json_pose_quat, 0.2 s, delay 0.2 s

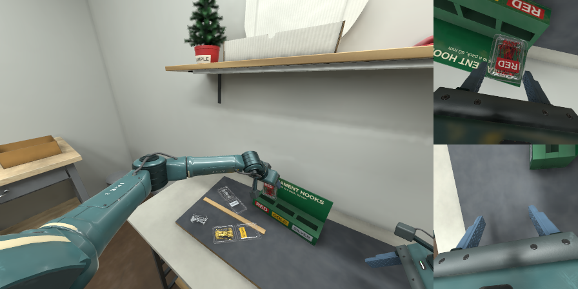R 449 -230 101, 9 49 -87, 98 -18 0, 82. L 655 55 151, 62 -30 -72, 33 94 -11, 68. Base. Camera 113 40 548, 82 40 -41, 44 -90 0
{"right": {"position": [0.449, -0.230, 0.101], "rotation": [0.163, -0.741, -0.621, -0.197], "gripper": 0.082}, "left": {"position": [0.655, 0.055, 0.151], "rotation": [0.356, 0.137, 0.918, -0.112], "gripper": 0.068}, "base": [0.000, 0.000, 0.000]}

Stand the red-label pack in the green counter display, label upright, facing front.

{"left": {"position": [0.659, 0.059, 0.149], "rotation": [0.370, 0.152, 0.910, -0.107], "gripper": 0.065}}
